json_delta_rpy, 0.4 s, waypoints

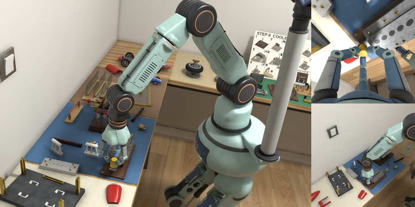R 449 127 82, 1 0 -100, -100 -5 -1, 22, tips 0 -18 147, 16 10 147, -17 9 147. Base. Camera 589 962 851, -25 -81 -52, -97 21 14

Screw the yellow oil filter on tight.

{"arm": {"position": {"x": -1.0, "y": -0.3, "z": -3.7}, "rotation": {"roll": 0.0, "pitch": 0.0, "yaw": -0.1}, "grip": 0.04, "thumb": {"thumb_x": 0.0, "thumb_y": 9.1, "thumb_z": -4.5}, "index": {"index_x": -9.2, "index_y": -6.2, "index_z": -5.4}, "middle": {"middle_x": 10.7, "middle_y": -5.8, "middle_z": -5.5}}, "base": {"forward": -0.6, "left": 0.1, "turn_left": 0.0}}
